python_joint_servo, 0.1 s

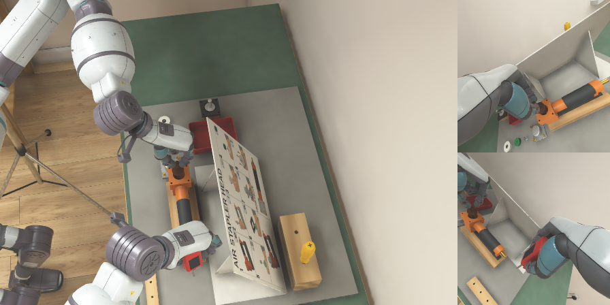R joints 134 50 -70 109 86 -79 29, 732 -127 271, 0 1 -100, 84 54 1, 35, tips 22 29 153, 31 84 154, 6 85 154. L joints -15 132 69 126 77 -80 89, 673 144 208, 2 -1 -100, -98 -22 -1, 0, tips 21 -44 153, 24 -71 155, 9 -54 84. Torso joints 273. Base. Camera 816 -545 1465, -1 50 -87, 100 4 2
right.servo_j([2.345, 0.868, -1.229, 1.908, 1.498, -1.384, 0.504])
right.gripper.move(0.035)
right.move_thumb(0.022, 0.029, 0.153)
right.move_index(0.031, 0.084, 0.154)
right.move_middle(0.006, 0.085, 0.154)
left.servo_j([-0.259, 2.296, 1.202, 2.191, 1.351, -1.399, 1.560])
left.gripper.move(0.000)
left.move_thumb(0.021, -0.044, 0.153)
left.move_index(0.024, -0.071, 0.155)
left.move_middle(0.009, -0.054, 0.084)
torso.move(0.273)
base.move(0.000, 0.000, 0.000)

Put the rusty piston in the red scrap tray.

right.servo_j([2.347, 0.867, -1.229, 1.907, 1.499, -1.386, 0.504])
right.gripper.move(0.021)
right.move_thumb(0.026, 0.066, 0.141)
right.move_index(0.030, 0.060, 0.147)
right.move_middle(0.007, 0.070, 0.148)
left.servo_j([-0.209, 2.288, 1.215, 2.175, 1.404, -1.421, 1.524])
left.move_thumb(0.022, -0.048, 0.152)
left.move_index(0.025, -0.067, 0.154)
left.move_middle(0.009, -0.054, 0.083)
